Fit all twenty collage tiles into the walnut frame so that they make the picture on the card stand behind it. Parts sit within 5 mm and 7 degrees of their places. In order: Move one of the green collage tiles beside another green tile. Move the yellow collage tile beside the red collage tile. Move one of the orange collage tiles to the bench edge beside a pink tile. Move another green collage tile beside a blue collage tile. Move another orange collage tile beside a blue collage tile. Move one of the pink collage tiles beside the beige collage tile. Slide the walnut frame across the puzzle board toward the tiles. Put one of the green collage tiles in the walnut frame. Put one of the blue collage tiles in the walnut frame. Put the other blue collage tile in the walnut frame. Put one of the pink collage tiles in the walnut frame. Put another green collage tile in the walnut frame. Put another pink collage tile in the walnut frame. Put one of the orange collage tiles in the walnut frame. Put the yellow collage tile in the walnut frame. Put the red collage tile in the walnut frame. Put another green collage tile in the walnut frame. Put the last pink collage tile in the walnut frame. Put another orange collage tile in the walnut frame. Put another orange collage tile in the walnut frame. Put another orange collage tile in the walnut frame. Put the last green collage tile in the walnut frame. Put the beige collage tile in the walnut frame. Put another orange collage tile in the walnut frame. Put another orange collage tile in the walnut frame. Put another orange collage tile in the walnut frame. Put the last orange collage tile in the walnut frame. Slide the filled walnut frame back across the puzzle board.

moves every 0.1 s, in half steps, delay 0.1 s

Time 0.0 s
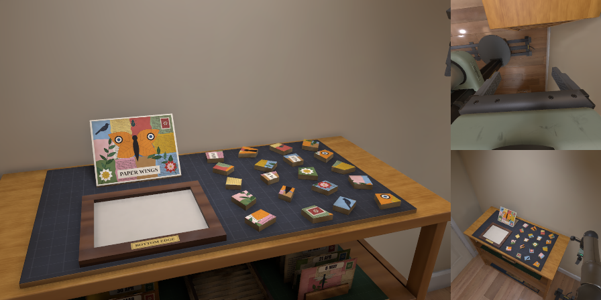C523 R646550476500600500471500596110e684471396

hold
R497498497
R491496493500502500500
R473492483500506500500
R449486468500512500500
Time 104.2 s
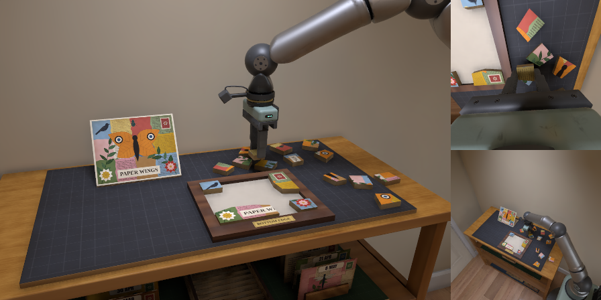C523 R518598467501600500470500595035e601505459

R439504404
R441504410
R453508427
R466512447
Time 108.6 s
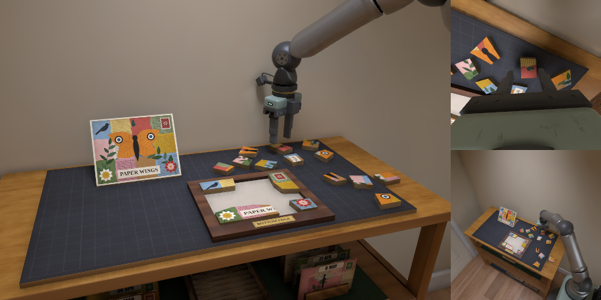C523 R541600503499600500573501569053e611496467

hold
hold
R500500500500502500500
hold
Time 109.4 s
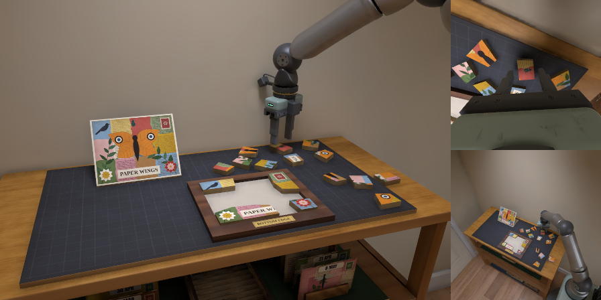C523 R541602503500600500573500568053e610497468

R500524500
R500520500
R500514500
hold
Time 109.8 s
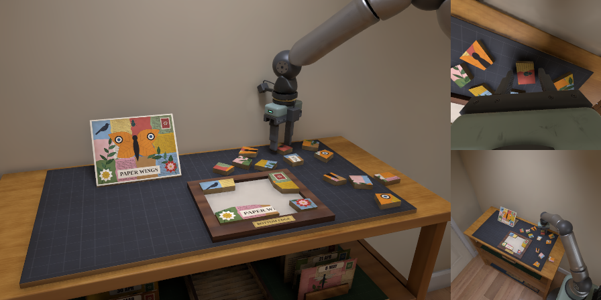C523 R541606503500600500573500568053e609499468

hold
R500500500500500500482
hold
hold
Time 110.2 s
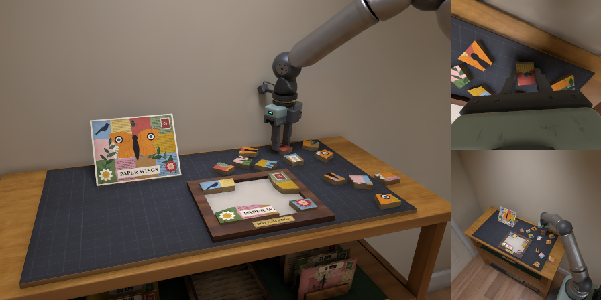C523 R541607503500600500573500568037e609499468

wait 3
R500494500
R499484498
R498470494500498500500
R493460488500492500500
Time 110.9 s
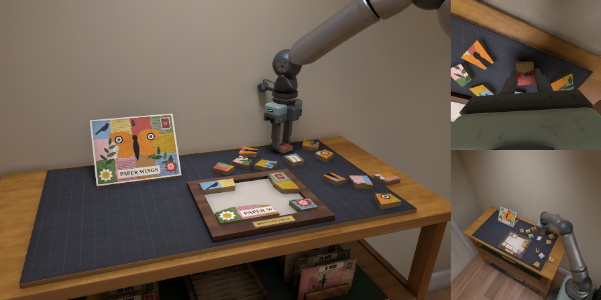C523 R541603503500600500573500569037e610497468

R483464466500480500500
R473476442500468500500
R460490419502456499500
R453496407500450500500
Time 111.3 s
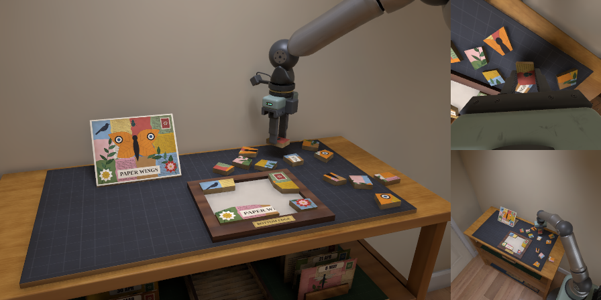C523 R535598491499600500555500584037e610496463

R451502401499446498500
R451502403500446500500
R451500401500446500500
R453500403500446500500
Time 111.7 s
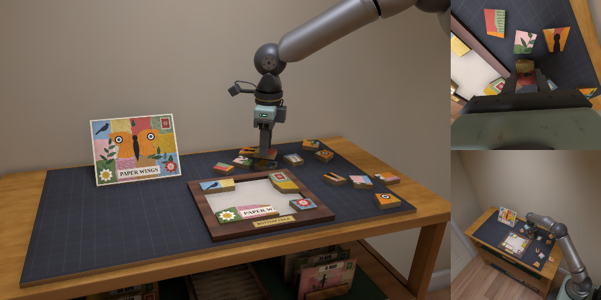C523 R523598467500600500511500599037e605500457

R452502405500448500500
R455504411498450501500
R464508428498460501500
R477512451500474500500
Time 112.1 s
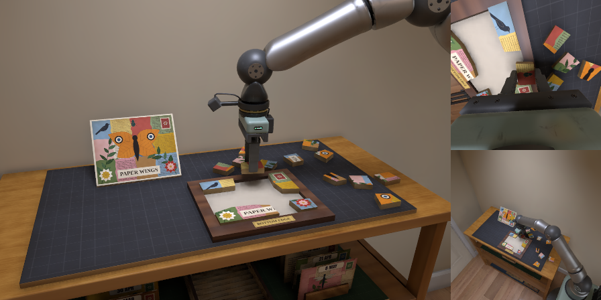C523 R515599450500600500480500598037e599507452

R487510475500486500500
R494506492
hold
hold
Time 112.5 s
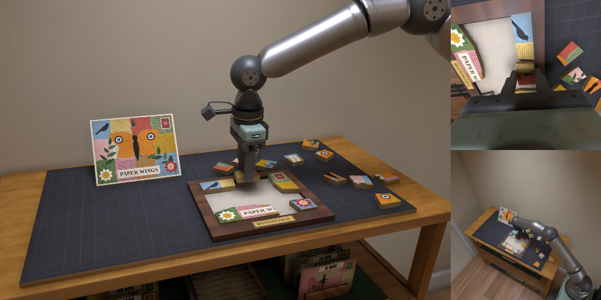C523 R513600447500600500474500597037e597509450

R500504500
R500508500500504500500
R500516500
R500518500
R496516502
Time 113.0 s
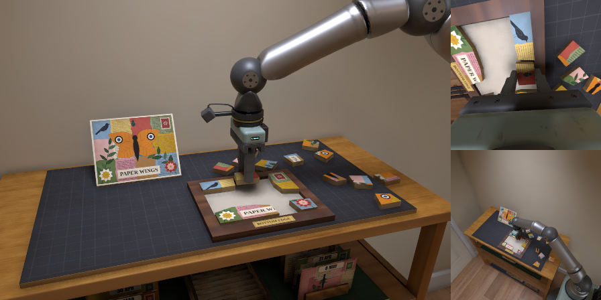C523 R513603447500600500476500597037e596510450

R495512504
R495508504
R498504501
R500502500
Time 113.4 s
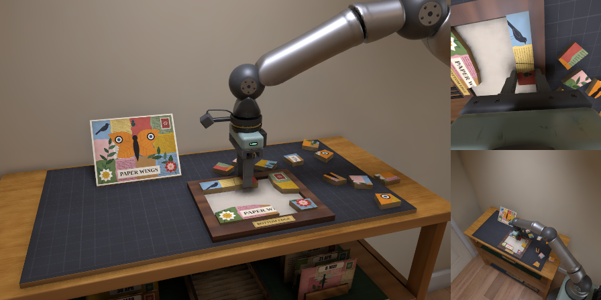C523 R512605447500600500476500597037e595512450

R500502500500500500506
hold
hold
hold
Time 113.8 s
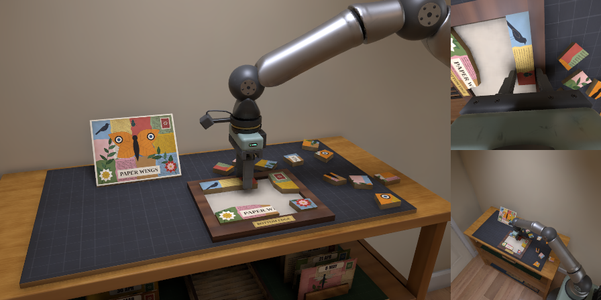C523 R512605447500600500476500597043e595512450

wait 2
R500494500
R501488502
R504478509501506502500
R511470521500514500513
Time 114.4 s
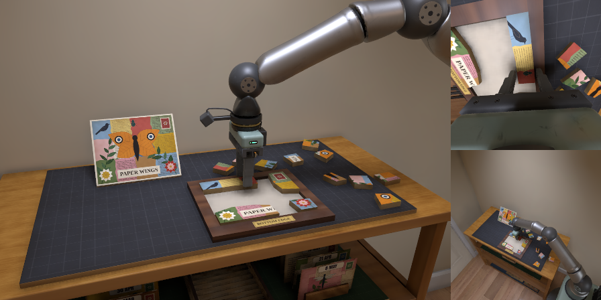C523 R512603448500600500477500597043e596510451

R527474547500532500500
R539484575500548500500
R546494587500558500500
R548502590500560500500
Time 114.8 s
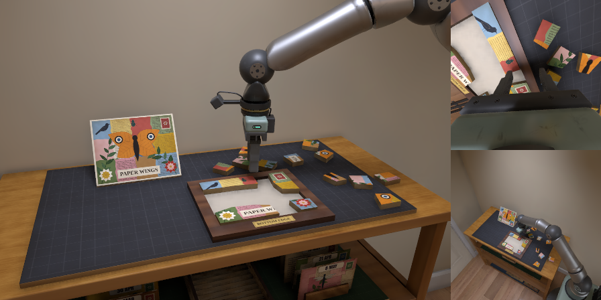C523 R520599462500600500510500599056e602503455

R541508574500550500500
R529510553500536500500
R514510527499518498500
R505506511500506500500
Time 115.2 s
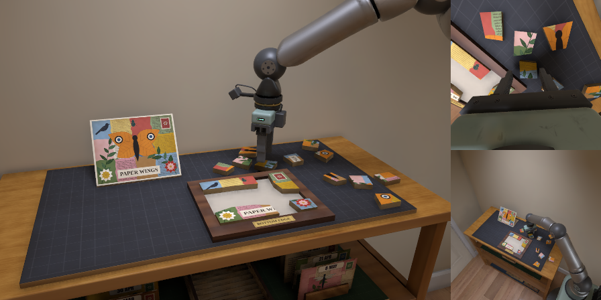C523 R527601475500600499538501593056e605500458

hold
hold
hold
R499504498
R499510498
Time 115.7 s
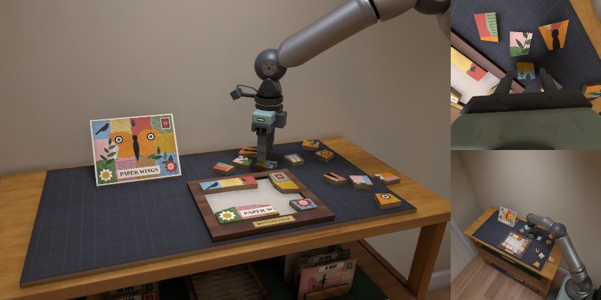C523 R527601475499600500538500593056e605500458

R500520500501500497500
R502526499
R501522497
R500514500
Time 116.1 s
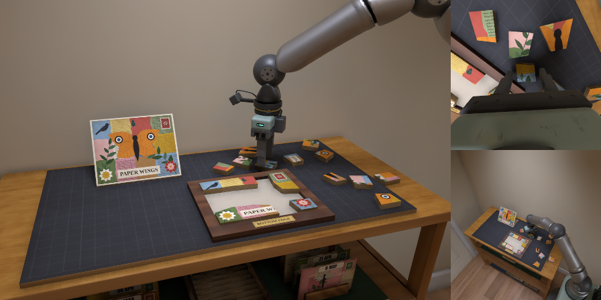C523 R527606475501600500538499593056e603502458

hold
R500502500
R502500499500498500482
hold
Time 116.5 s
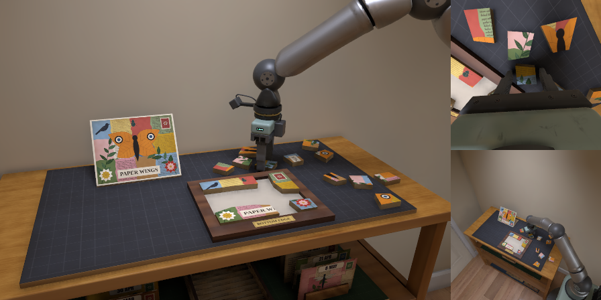C523 R527607475501600500538500593056e603502458

R500500500
hold
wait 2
R500492500
R499484498500502500500
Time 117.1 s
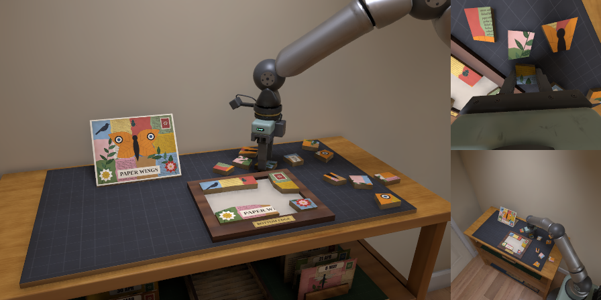C523 R527606475501600500537500593042e603502458

R501468493500504500500
R504458483500510500500
R510464457500528500500
R516480427500548500500
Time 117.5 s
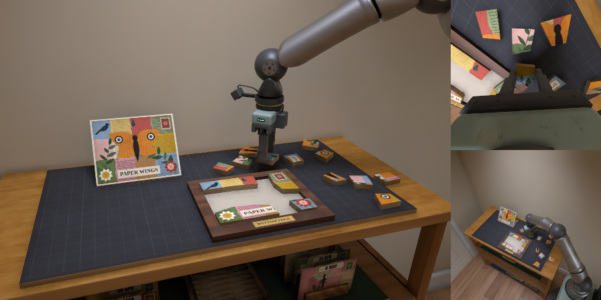C523 R528599470500600500547500588042e606498454

R522492405500562500500
R524496396500570500500
R525502391502572499500
R524504396500568500500
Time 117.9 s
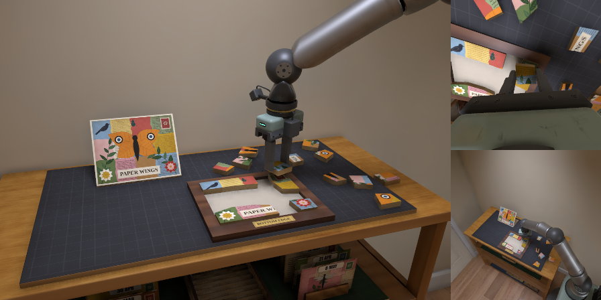C523 R533598448500600500584499554042e611494440

R520508415500556500500
R514510442500540500500
R508510468499522498500
R503506488
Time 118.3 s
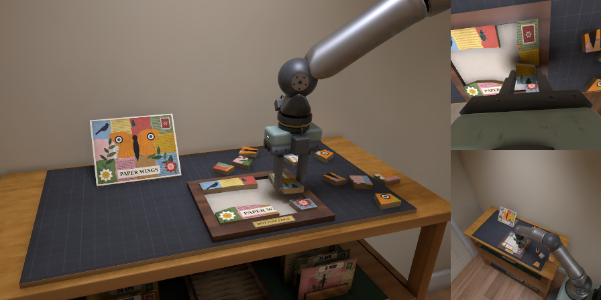C523 R536600433501600500597499525042e613494431

hold
hold
hold
R499504503501500502500
R501508502501502502500
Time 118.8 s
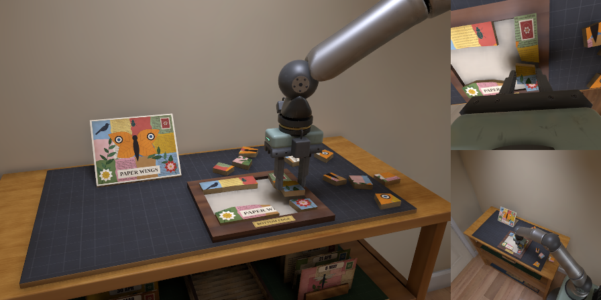C523 R536600433501600500597499525042e613494431

R500510500
R500508500
R500508500
R500506500
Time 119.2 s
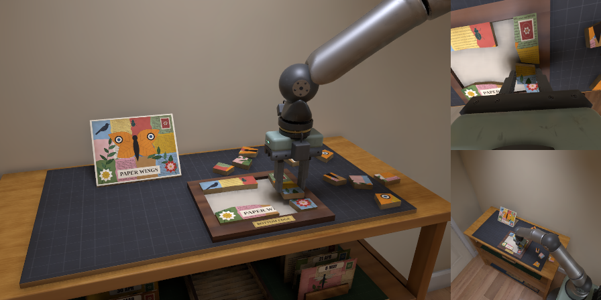C523 R536602433500600500597500524042e612495431

hold
hold
R500500500
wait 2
R504502500
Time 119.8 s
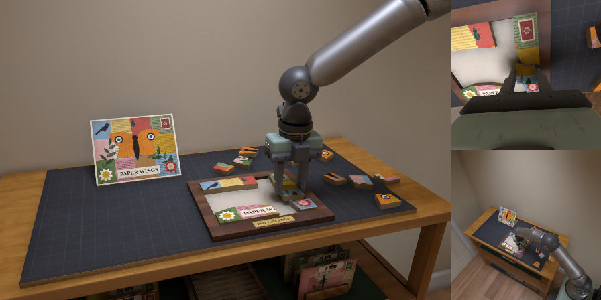C523 R536603433500600500597500524042e612495431

R506504499
R509506500
R511508500
R509506500
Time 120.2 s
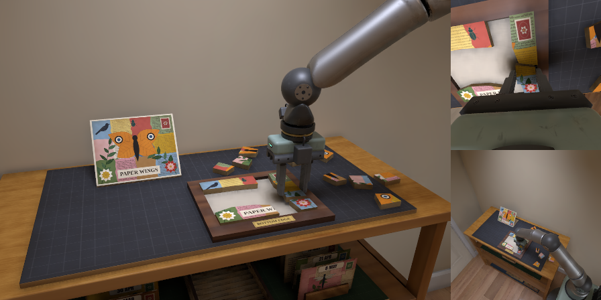C523 R538604433500600500597500524042e613494431

R507504501
R504504500
R502504499
R500504500
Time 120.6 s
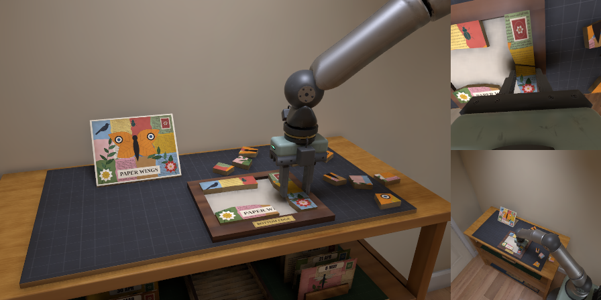C523 R539605433500600500597500524042e613494431

R500502500500500500510
R500500500500500500506
R500500500
hold
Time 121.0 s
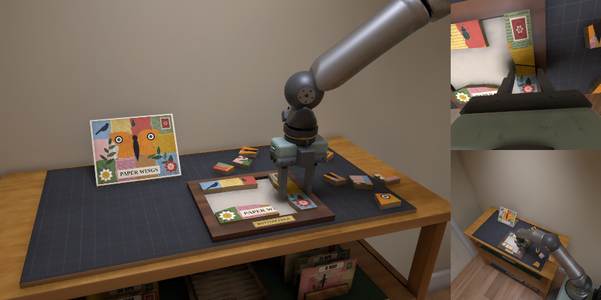C523 R539605433500600500597500524048e613494431

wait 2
R500496500
R501490502
R505480502500496500500
R514472507500488500511
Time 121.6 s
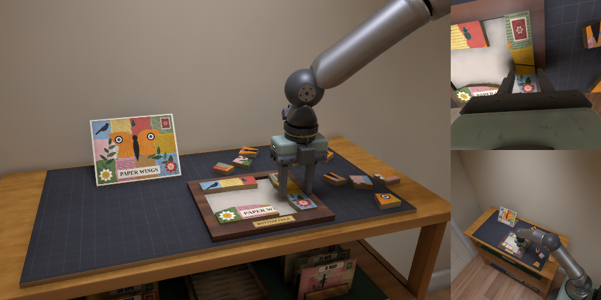C523 R540603434500600500597500525048e614493431

R538472516500468500500
R559480526499448498500
R576490535499434498500
R587496541500424500500
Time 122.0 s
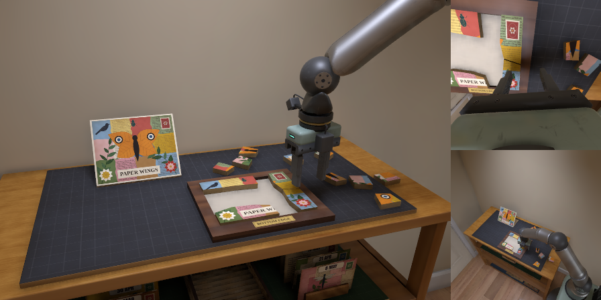C523 R551599439501600500582499557059e623485437

R594498542500420500500
R593500543500420500500
R587504541499422498500
R584506538499428498500
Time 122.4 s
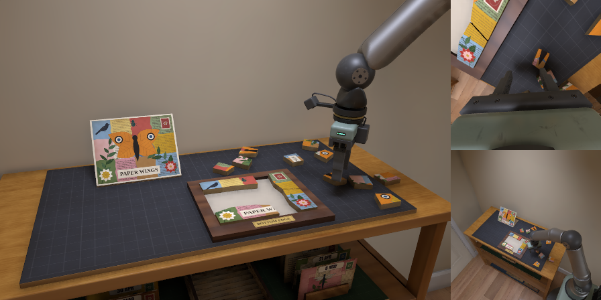C523 R572599448500600500534500594059e637477446

R565508529500446500500
R541510519502464499500
R519510509501480497500
hold
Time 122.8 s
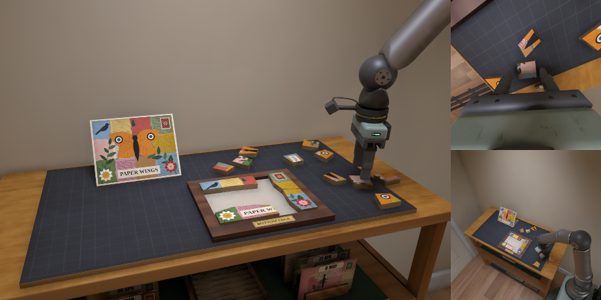C523 R582601453500600500504500600059e642475449

hold
R500500500
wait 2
R500506500
R500512500
